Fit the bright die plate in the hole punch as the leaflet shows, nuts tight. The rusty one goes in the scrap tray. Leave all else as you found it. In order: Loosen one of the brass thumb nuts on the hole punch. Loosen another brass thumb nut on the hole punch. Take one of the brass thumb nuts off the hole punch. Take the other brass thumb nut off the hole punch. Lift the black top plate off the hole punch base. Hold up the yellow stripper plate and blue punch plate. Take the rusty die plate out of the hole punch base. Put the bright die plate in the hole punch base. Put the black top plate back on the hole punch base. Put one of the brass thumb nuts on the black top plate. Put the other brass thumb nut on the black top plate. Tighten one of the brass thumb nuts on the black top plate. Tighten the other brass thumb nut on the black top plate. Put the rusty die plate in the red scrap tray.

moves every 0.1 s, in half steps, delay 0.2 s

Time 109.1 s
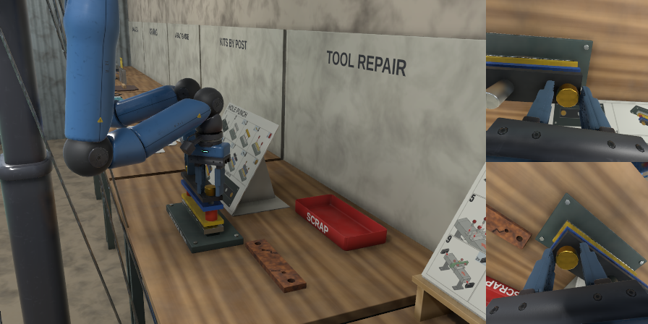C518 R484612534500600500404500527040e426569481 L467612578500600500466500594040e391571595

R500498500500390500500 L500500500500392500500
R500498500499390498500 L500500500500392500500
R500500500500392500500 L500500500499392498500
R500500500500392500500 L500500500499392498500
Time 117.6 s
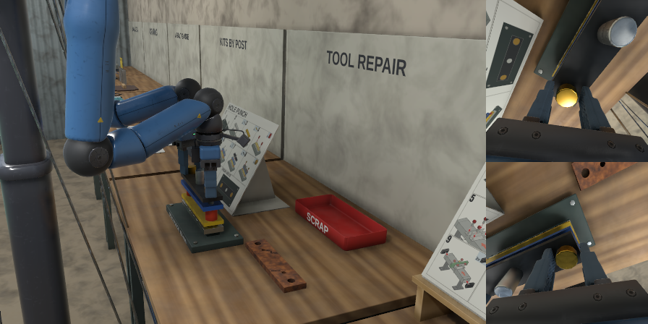C518 R484612534500600500511500401040e426570481 L467612578500600500425500433040e391571595

hold
hold
hold
hold
hold
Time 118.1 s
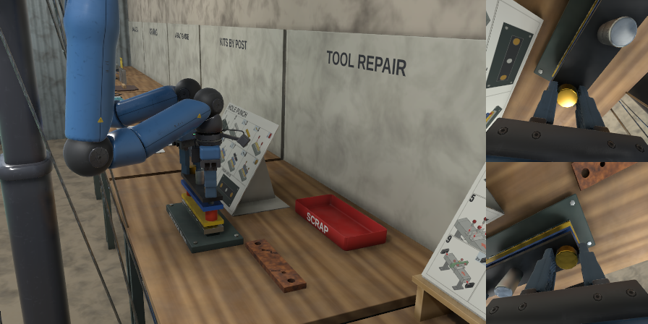C518 R484612534500600500511500401032e426570481 L467612578500600500425500433030e391571595

R499500498500508500500 L500500500500508500500
R499500498500544500500 L500500500500544500500
R499500498500584500500 L500500500500582500500
R499500498500600500500 L500500500500600500500
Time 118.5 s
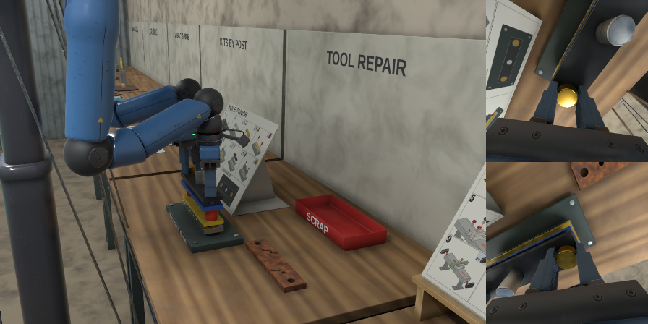C518 R484612534500600500504500400030e426569481 L467612578500600500421500439030e391571595

R499500498500604500500 L500500500500604500500
R499500498500604500500 L500500500500604500500
R499500498500604500500 L500500500500602500500
R499500498500604500500 L500500500500602500500
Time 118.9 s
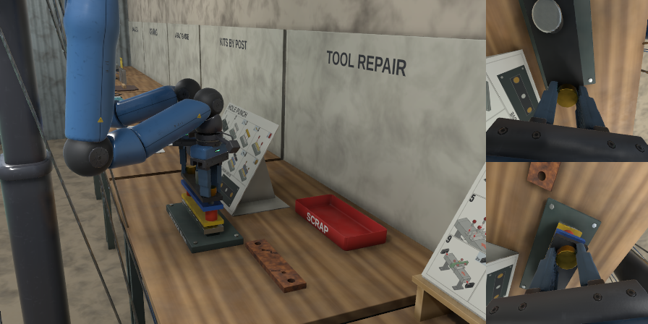C518 R484612534500600500434500424030e426569481 L467612578500600500401500510030e391571595

R499500498500604500500 L500500500500604500500
R499500498500604500500 L500500500500604500500
R499498498500604500500 L500500500500604500500
R499498498500604500500 L502500499500604500500
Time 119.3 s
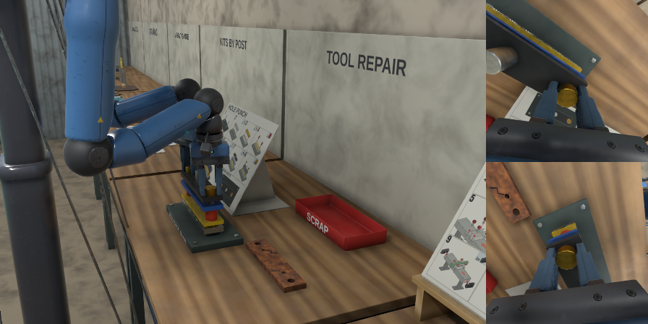C518 R484613534500600500400500494030e426569481 L467612578500600500437500578030e390571595

R499498498500604500500 L502500499500602500500
R499498498500604500500 L502500499502602499500
R499498498500604500500 L502500499502604499500
R499498498500604500500 L502500499502604499500
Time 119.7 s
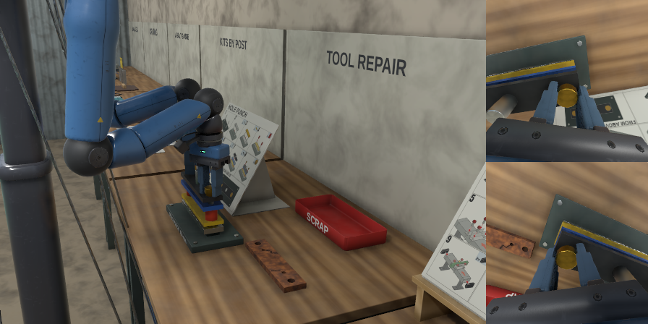C518 R484613534500600500426500567030e426569481 L467612578500600500511500599030e390571595

R499498498500604500500 L502500499502604499500
R499498498500604500500 L502500499502604499500
R499498498500604500500 L502500499502604499500
R499498498500604500500 L502500499502604499500
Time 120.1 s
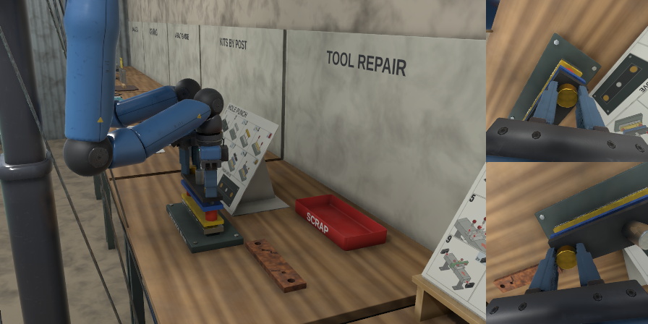C518 R484613534500600500495500600030e426569481 L467612578500600500579500562030e390571595

R499498498500606500500 L502500499502606499500
R499498498500606500500 L500500500500608500500
R499498498500606500500 L500500500500608500500
R499498498500606500500 L500500500500608500500
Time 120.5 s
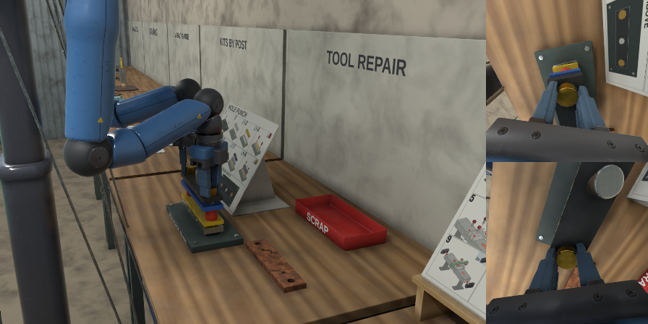C518 R484613534500600500568500573030e426569481 L467612578500600500599500489031e391571595

R499498498500606500500 L500500500500606500500
R499498498500606500500 L499500498500606500500
R499498498500600500500 L499500498500600500500
R499498498500564500500 L499500498500564500500
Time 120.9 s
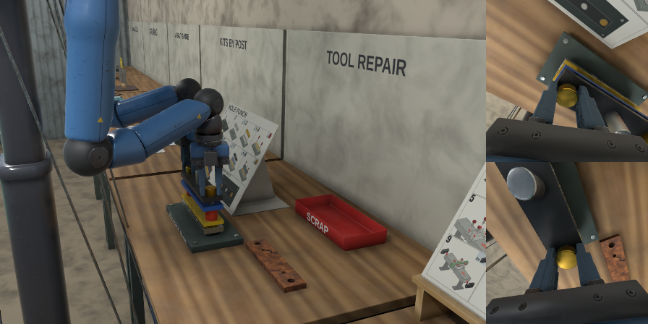C518 R484613534500600500600500504030e426569481 L467612578500600500562500421031e391571595

hold
L500500500500506500500
hold
hold
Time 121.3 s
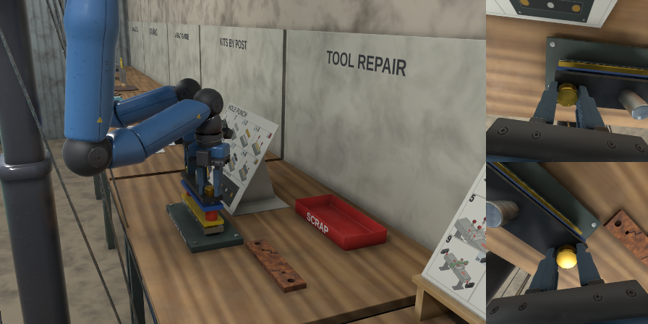C518 R484613534500600500595500468030e426569481 L467612578500600500529500404030e391571595

hold
hold
R498496501
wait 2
R498496501500532500500 L500500500502530499500
R498496501500556500500 L500500500502554499500
R497498500500540500500 L499500498500540500500
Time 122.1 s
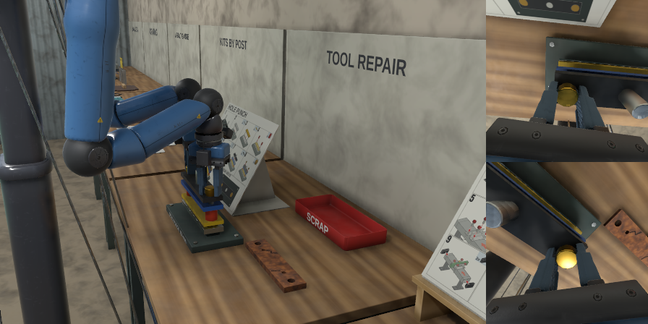C518 R484613534500600500595500467030e426569481 L467612578500600500528500404030e391571595

R497498500500516500500 L499500498500518500500
L499500498500506500500
R497498500500504500500
hold
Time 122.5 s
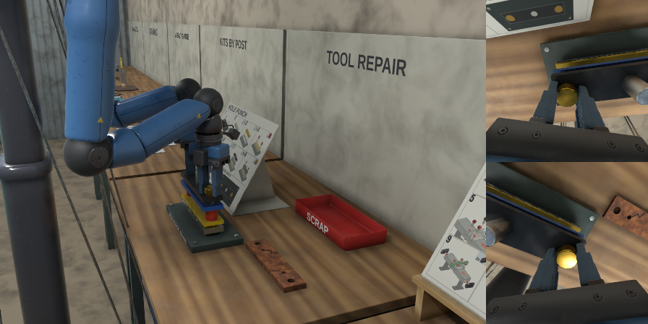C518 R484612534500600500583500445030e426569481 L467612578500600500503500400030e391571595

R497498500500504500526 L499500498500502500526
hold
hold
hold
hold
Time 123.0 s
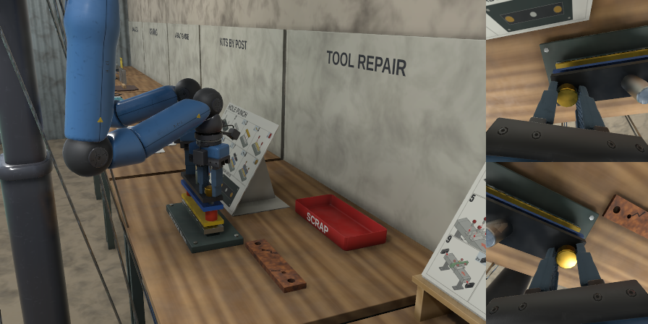C518 R484612534501600500583500444030e426569481 L467612578500600500502500400030e391571595

hold
R503498500 L501498502
R503484500 L501486502
R502470499500498500522 L498474501500498500524
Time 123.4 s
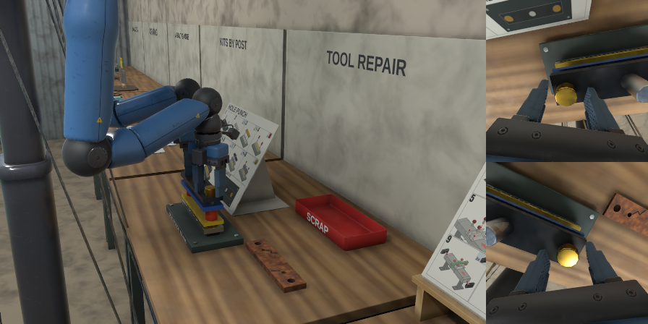C518 R483612534500600500582500443056e425569481 L467612578500600500502500400056e391571595

R506470492500494500500 L492472506500486500500
R519476482500486500500 L486474514500470500500
R544486462500476500500 L470484530500448500500
R565496444500468500500 L456496544500430500500
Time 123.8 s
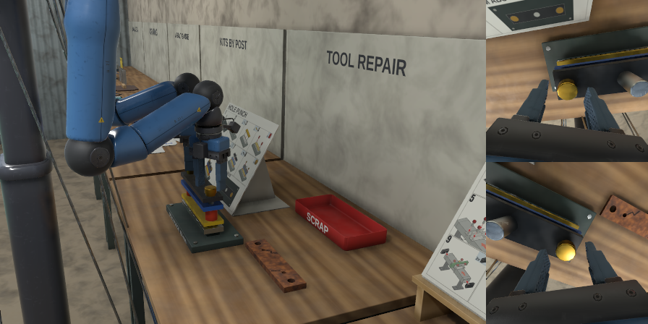C518 R484607533500600500583500445056e426570482 L466608579500600500506500400056e391571595

R577500432498464501500 L448500550500420500500
R581500429498460501500 L445500553500416500500
R583502427499458498500 L445500553500416500500
R583510427499456498500 L446500551500416500500
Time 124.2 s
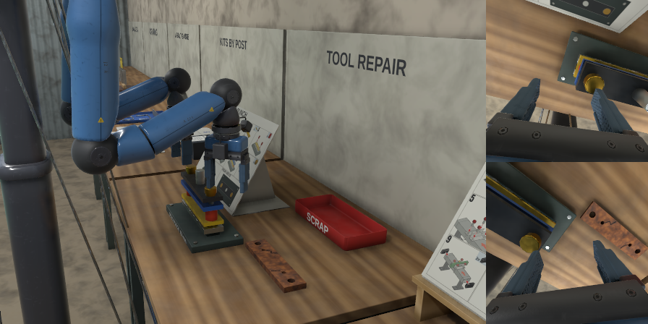C518 R497605522500600500594500465078e429570488 L458606587500600500553500415080e381569594

R577530432499452498500 L448500550501420502500
R568552442499448498500 L453502546501426502500
R548576458499450498500 L464500535502446499500
R528588474499454498500 L476500522500466500500
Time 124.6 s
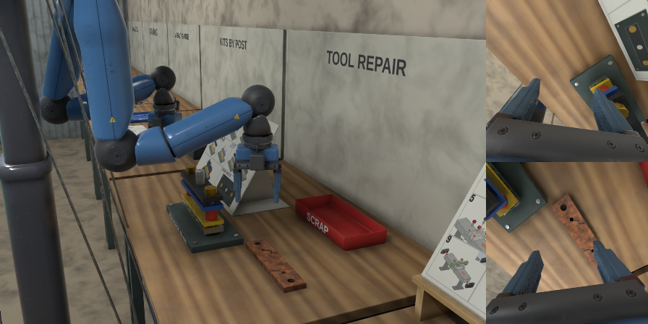C518 R515609506500600501600500498078e439571493 L446606599500600500593500464080e369566589

R511572488499466498500 L489500512501484502500
R505548496499480498500
R501524502499490498500
L500500500500500500500
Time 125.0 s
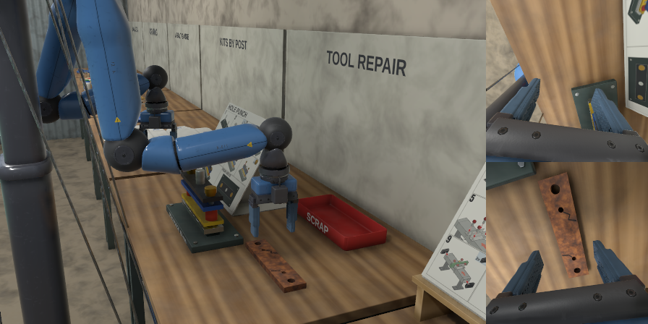C518 R522625500500600501595500531078e443571493 L440606605500600500600500493080e365564583

hold
R500500500
hold
hold
hold
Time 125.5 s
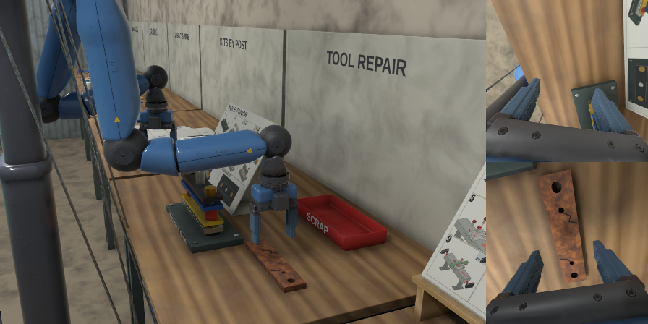C518 R522628500500600500594500535078e443571493 L440606605500600500600500494080e365564583

R500502500
hold
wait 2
R502516499500500500496
R502536499
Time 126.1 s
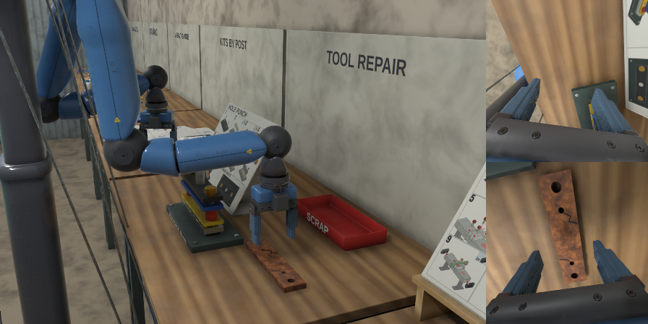C518 R522628500500600500594500535078e443571493 L440606605500600500600500493080e365564583

R502558499
R502570499
R499558498
R499538498
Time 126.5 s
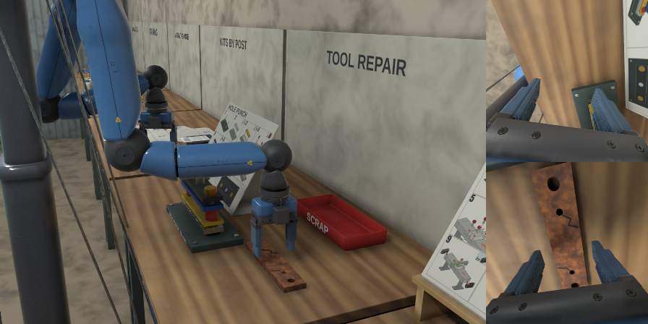C518 R523638500500600500594500535074e443571493 L440606605500600500600500493080e365564583

R500518500 L500500500
hold
hold
R498500501500500500460
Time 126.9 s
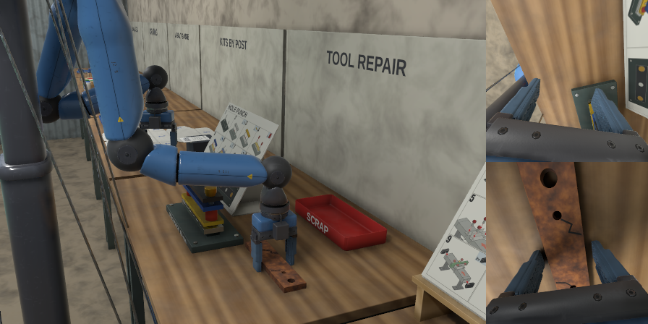C518 R523645499500600500594500535074e445571493 L440606605500600500600500493080e365564583

R500500500500500500460
R500500500500500500460
R500500500500500500460
R500500500500500500460
R500500500500500500490
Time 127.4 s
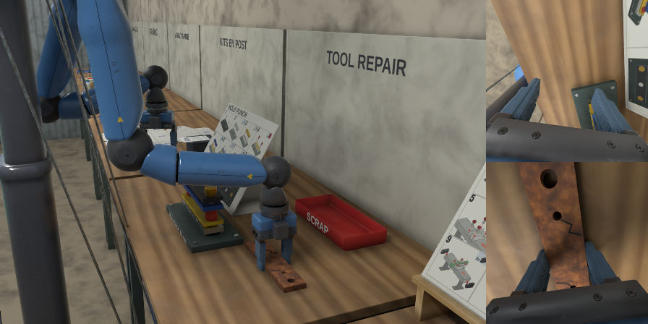C518 R523645499500600500594500535054e444571493 L440606605500600500600500493080e365564583

R500500500500500500490
R500500500500500500490
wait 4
R500482500
R500462500
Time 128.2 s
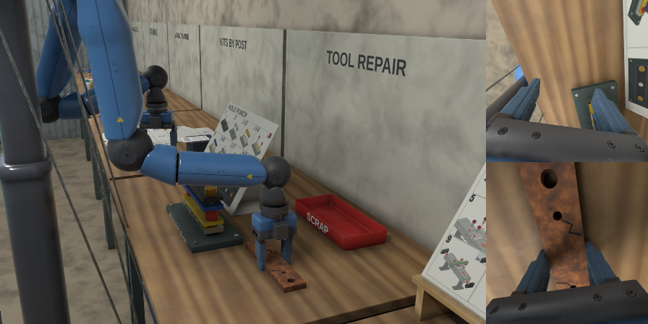C518 R523645499500600500594500535054e444571493 L440606605500600500600500493080e365564583

R503432500
R501404502
R500394500
R500398500
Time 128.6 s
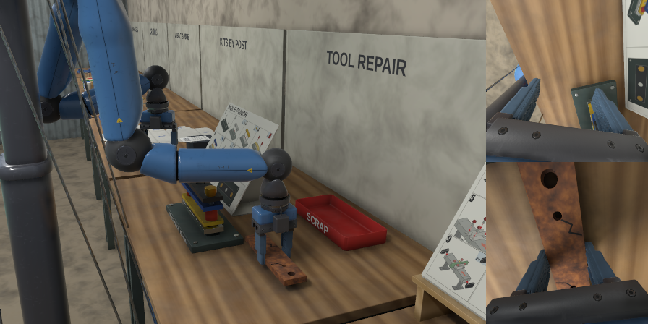C518 R523639499500600500594500535054e443571493 L441606605500600500600500493080e365564583

R504402499500502500500
R512406498500504500500
R526420491500508500500
R541436484500514500500
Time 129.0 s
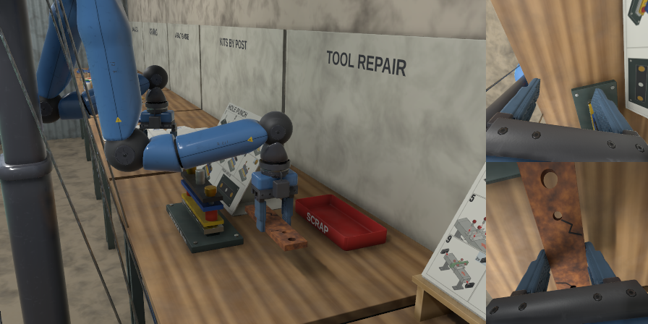C518 R523618499500600500594500535054e444571493 L440606605500600500600500493080e365564583

R564456474500520500500
R583474466499526498500
R596480460500532497500
R601476459500532497500
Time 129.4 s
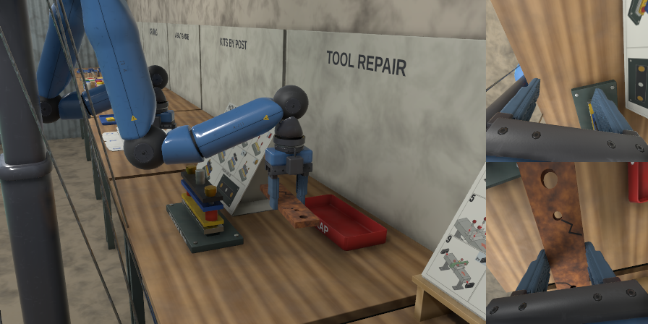C518 R532605496499600500597501525054e456569493 L440606605500600500600500493080e365564583

R601472459499532498500
R599470460499534498500
R598468462499532498500
R592470464500530497500
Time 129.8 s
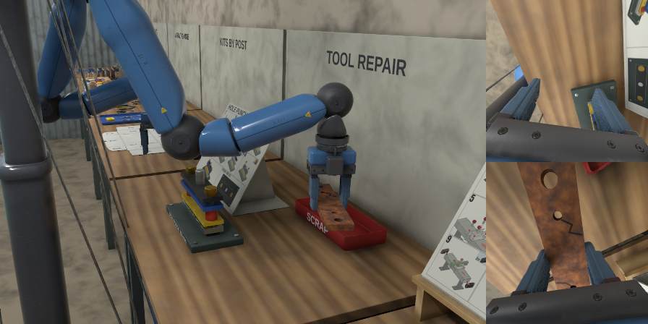C518 R554603486499600500600501500054e476563491 L440606604500600500600500493080e365564583

R570474472500522497500
R543480483500514500500
R521484494
R504486499500502497500
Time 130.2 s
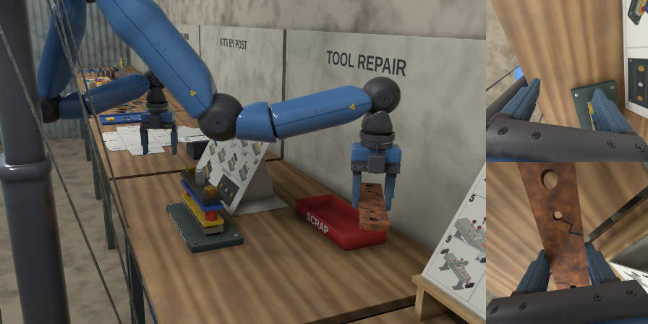C518 R573599478500600500597500478054e494551487 L440606605500600500600500493080e365564583

hold
hold
R497488503
hold
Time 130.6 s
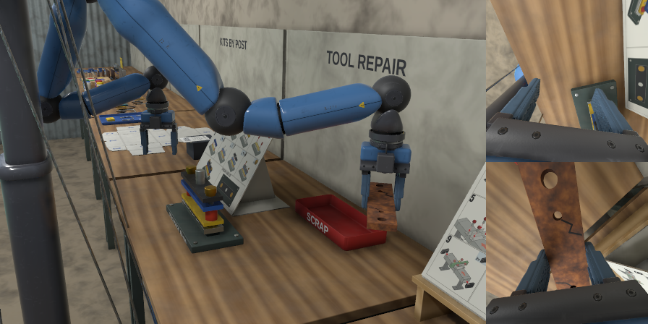C518 R576599477500600500597500474054e497549486 L440606605500600500600500493080e365564583

B499500503
B497499512
B494498526
B491498539
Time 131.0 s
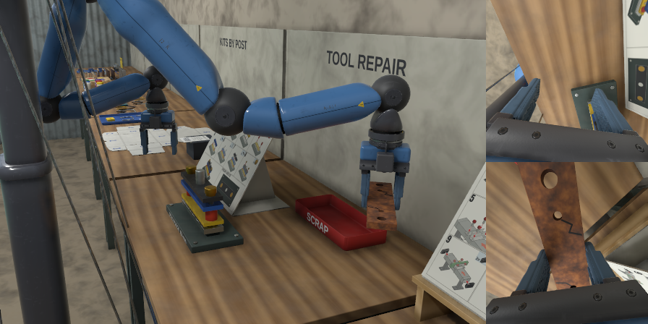C518 R576599478500600500597500475054e497549486 L440606605500600500600500494080e364564583

B488497550
B486496558
B485496566
B484495570
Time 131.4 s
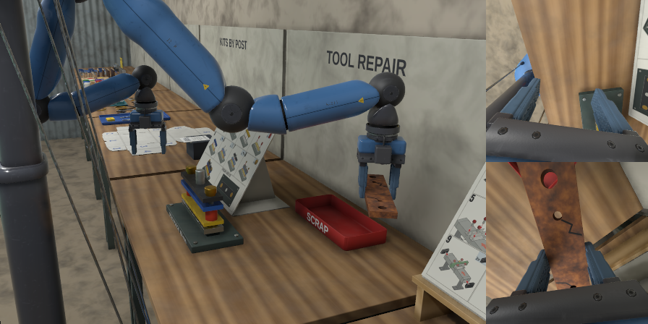C518 R579599496500600500599500486054e499549495 L429606606500600500600500505080e356564576

B484495572
B484495572
B484495570
B485495564
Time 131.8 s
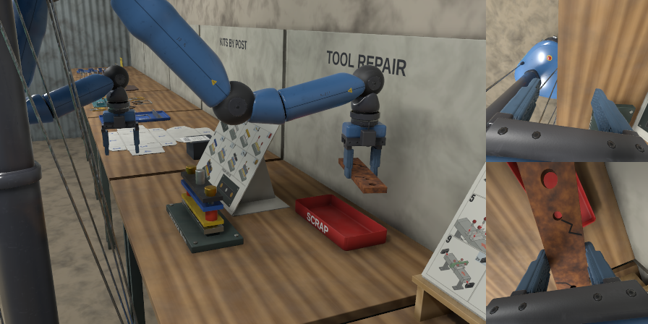C518 R577599530500600500600500507054e499549512 L408606606500600500597500526080e343564561

B487496557
B490497547
B492498535
B495499522
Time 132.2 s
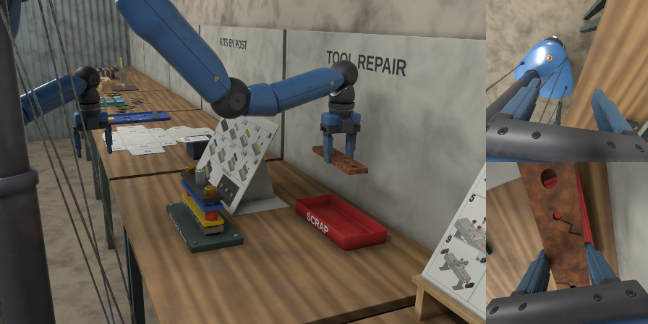C518 R569598561500600500596500527054e497549528 L388606602500600500589500545080e334564545

B498500510
hold
hold
hold
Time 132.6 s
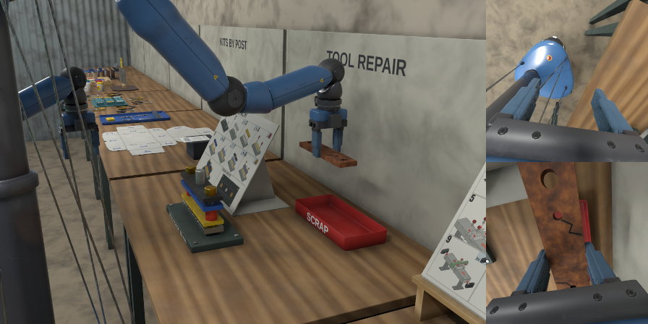C518 R565598573500600500594500534054e495549534 L381606599500600500586500552080e331564538

hold
hold
R496492498 L496502498
R497502500e500512500 L497512500e500512500
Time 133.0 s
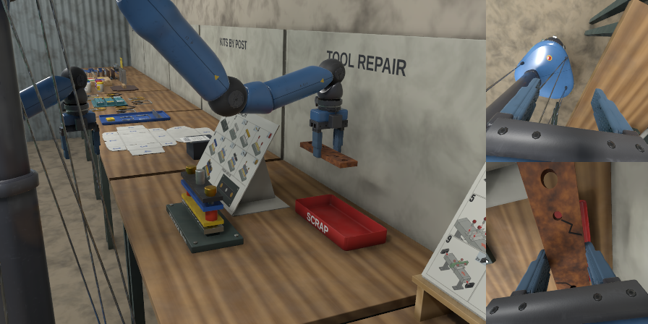C518 R565599573500600500594500534054e495549534 L381606599500600500586500552080e331564539

R497516500e501528502 L497526500e500528500
R497530500e501538502 L497538500e500538500
R499538498e500540500 L497548500e499540498
R497538500e500540500 L497548500e499540498
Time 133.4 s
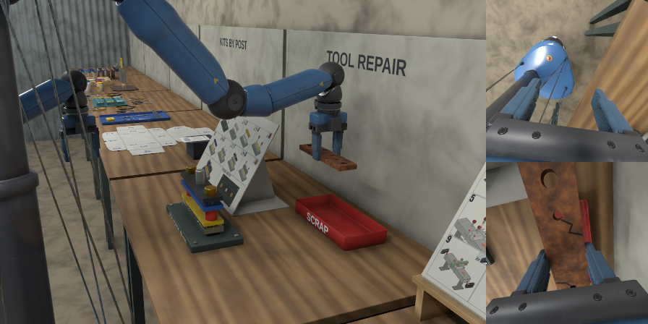C518 R565602572500600500594500534054e495552534 L381609599500600500586500552080e331567539

R497534500e500540500 L499544498e500540500
R497530500e501538502 L497540497e500540500
R497526500e501538502 L496538498e500540500
R497528500e501538502 L497538500e500540500
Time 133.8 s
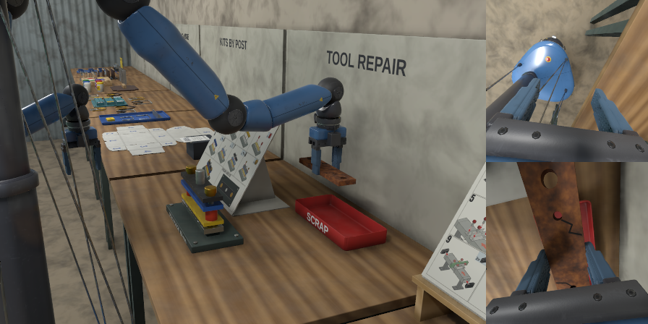C518 R565612572500600500594500534054e494562534 L381620599500600500586500552080e331576538

R499526498e501538502 L497536500e500540500
R499528498e501538502 L497538500e500540500
R499528498e501538502 L497540500e500540500
R497524500e501538502 L497534500e501540502
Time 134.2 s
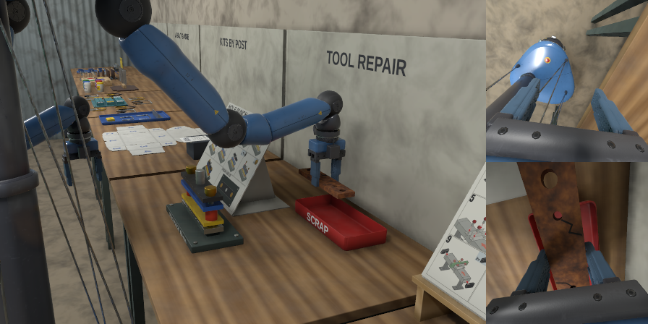C518 R565621572500600500594500534054e495570534 L381628599500600500586500552080e331585538

R497512500e501534502 L497522500e501538502
hold
hold
hold
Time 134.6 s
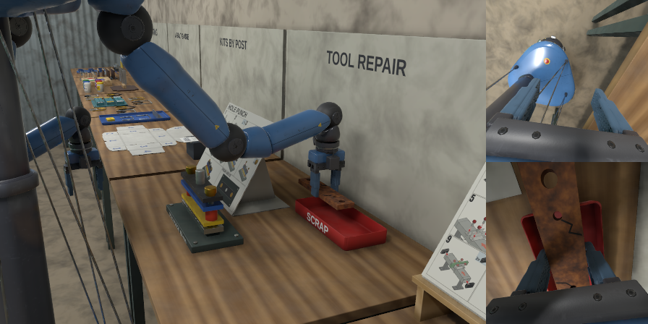C518 R565629572500600500594500534054e495579534 L381636599500600500586500552080e331593539

hold
R497492500
R499492496
R505494483
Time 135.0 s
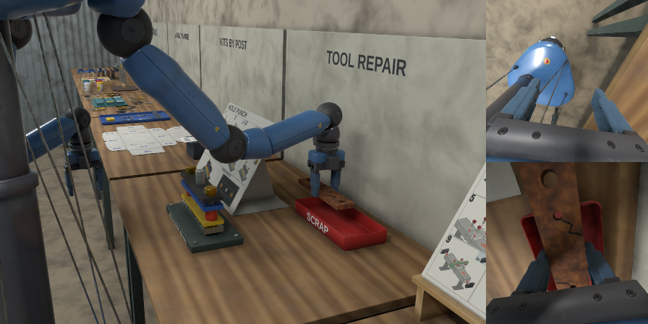C518 R565628572500600500594500534054e495579534 L381636599500600500586500552080e331594539

R511496463
R519500435500498500500
R525506420
R522512433500498500500
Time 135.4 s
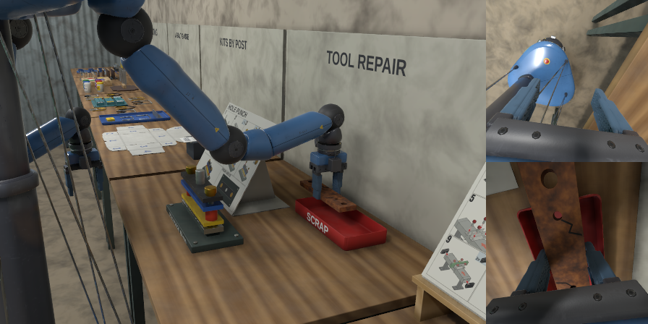C518 R566629569500600500594500534054e495580532 L381636600500600500586500552080e331594539

R514520457
R506536482
R500546497
R497536503
